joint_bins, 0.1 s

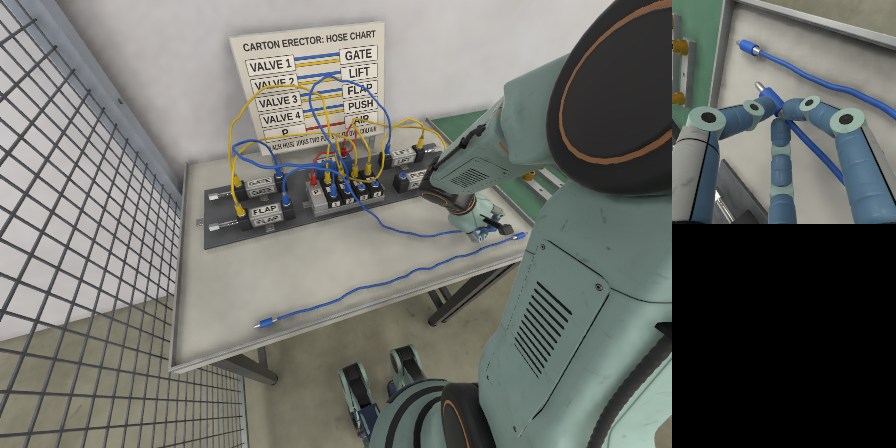R joints 17 8 128 -62 47 -45, 293 -278 50, -12 -68 -72, 17 70 -69, 9, tips 0 -17 147, 10 2 145, -10 2 145. Torso joints 161. Base. Head -17 53. Camera 52 188 553, 58 -18 -80, -29 -96 0

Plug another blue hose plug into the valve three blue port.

132 118 122 156 126 104 0 128 128 128 128 128 128 128 128 128 128 128 128 128 128 128
